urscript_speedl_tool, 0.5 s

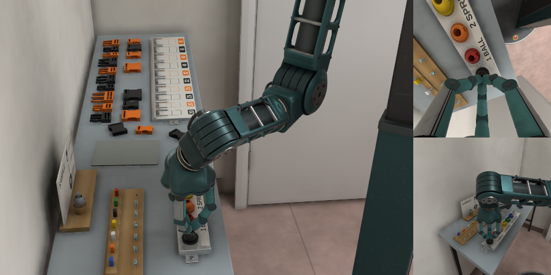R -32 684 828, 0 100 1, 63 0 -77, 2, tips 0 -10 152, 7 4 152, -8 4 152. Base. Camera 738, 0 51 86, 100 0 0

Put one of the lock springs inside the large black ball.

speedl(in_tool([-0.001, 0.003, 0.007, 0.00, 0.00, 0.00]), a=5)
rq_move(255)
set_thumb([0.000, -0.009, 0.006])
set_index([0.012, 0.008, 0.008])
set_middle([-0.011, 0.008, 0.008])
set_base([0.000, 0.000, 0.000])
